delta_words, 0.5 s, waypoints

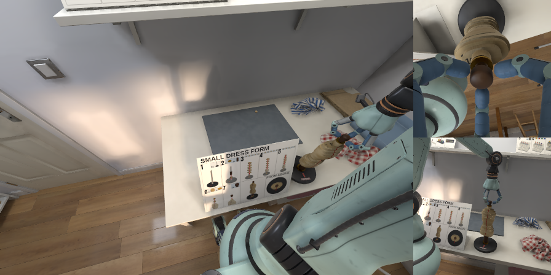R 505 420 282, 1 100 1, 81 0 -59, 31, tips 0 -24 133, 20 12 132, -20 12 133. Base. Camera 725, 0 82 57, 100 0 0

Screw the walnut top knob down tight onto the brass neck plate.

R away 1 ccw 62 open 1t500500500i500500500m500500500 B500500500
